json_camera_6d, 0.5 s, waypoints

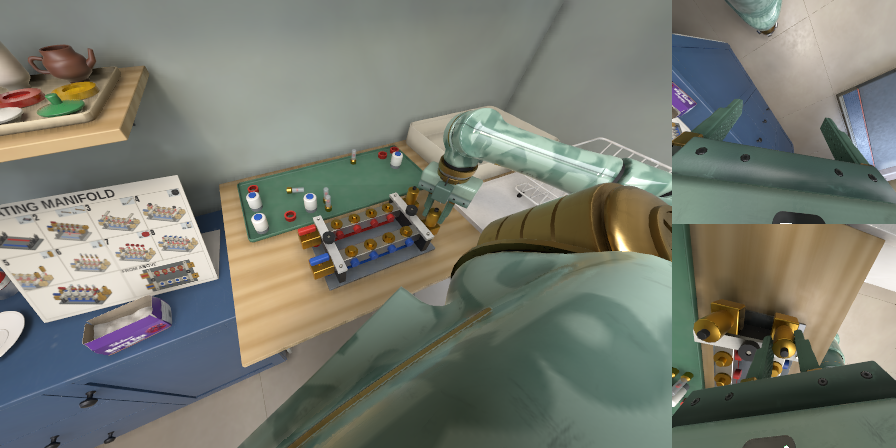R 243 -24 561, 1 65 76, 77 48 -42, 29. L -446 394 45, -1 64 76, -31 73 -61, 110. Base. Head -42 50. Camera 1411, 0 -64 -77
{"right": {"position": [0.243, -0.024, 0.561], "rotation": [0.640, -0.588, 0.494, 0.768, 0.482, -0.421], "gripper": 0.029}, "left": {"position": [-0.446, 0.394, 0.045], "rotation": [0.951, 0.242, -0.193, -0.310, 0.725, -0.615], "gripper": 0.110}, "base": [0.000, 0.000, 0.000], "head": [-0.732, 0.872]}

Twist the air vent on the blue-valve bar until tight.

{"right": {"position": [0.241, -0.023, 0.561], "rotation": [0.941, 0.246, -0.232, -0.338, 0.714, -0.613], "gripper": 0.024}, "left": {"position": [-0.447, 0.395, 0.045], "rotation": [0.951, 0.242, -0.193, -0.309, 0.726, -0.614], "gripper": 0.110}, "base": [0.000, 0.000, 0.000], "head": [-0.731, 0.871]}
